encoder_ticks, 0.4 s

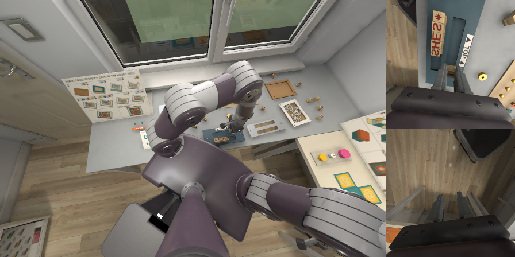R joints 90 19 31 123 -1 7 -59, 58 -456 127, 0 0 -100, 50 87 0, 32. L joints -37 34 38 89 0 19 -13, 353 -34 64, -1 1 -100, 77 64 0, 21. Torso joints 715. Base. Camera -11 25 815, 31 18 -93, 50 -87 0
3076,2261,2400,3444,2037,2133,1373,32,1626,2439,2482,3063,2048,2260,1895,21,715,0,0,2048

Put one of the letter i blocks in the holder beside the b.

3076,2261,2400,3444,2037,2133,1373,32,1626,2458,2486,3051,2049,2248,1896,0,715,0,0,2048
